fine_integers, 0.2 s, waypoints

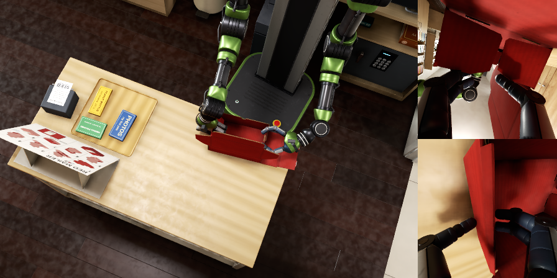R 569 -49 800, -2 40 -92, -30 87 38, 27, tips 0 -25 129, 12 20 130, -12 18 130. L 497 146 849, 36 -92 -18, 90 39 -19, 37, tips 0 23 144, 12 -31 146, -12 -31 146. Base. Camera 1128 227 2548, -28 -16 -95, -52 85 1
56930,-4945,80024,-4618,30013,6243,2712,0,-2550,12886,1151,1957,13035,-1152,1788,13046,49680,14594,84939,8937,16342,-9985,3678,0,2280,14372,1151,-3127,14607,-1152,-3090,14614,0,0,0

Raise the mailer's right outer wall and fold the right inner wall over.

57187,-5339,79653,-4646,30084,5762,346,0,-1050,11986,1151,857,12435,-1152,588,12446,49706,14601,84386,8941,16396,-9969,4565,0,3157,14563,1151,-3038,14639,-1151,-3032,14607,0,-11,-4
